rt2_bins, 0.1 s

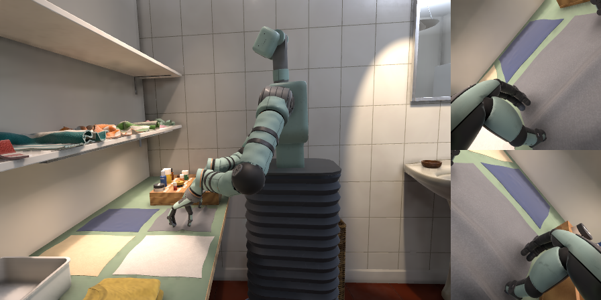R 404 35 22, 2 0 -100, 100 9 2, 46, tips 13 9 104, 18 67 106, 3 68 105. L 386 233 21, 1 0 -100, -100 -8 -1, 43, tips 13 -12 105, 18 -68 105, 4 -68 105. Base. Camera 14 1196 438, 19 -97 -14, -98 -19 -4

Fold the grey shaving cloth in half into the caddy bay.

0 130 128 127 128 128 128 114 128 128 128 128 128 128 128 128 128 130 128 127 128 128 128 117 128 128 128 128 128 128 128 128 128 128 128 128
